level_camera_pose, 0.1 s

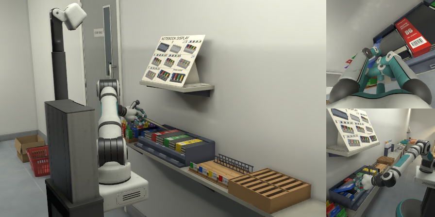R -123 455 2068, 75 38 54, -32 92 -21, 15, tips 0 -10 146, -16 4 116, 8 15 143, -10 15 144, 20 8 90. Base. Camera 637, 0 19 98, 100 2 0
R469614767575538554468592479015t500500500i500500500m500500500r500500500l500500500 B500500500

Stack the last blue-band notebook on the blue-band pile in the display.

R468620766575538554468592479000t500517487i498502497m496490494r506488494l500499504
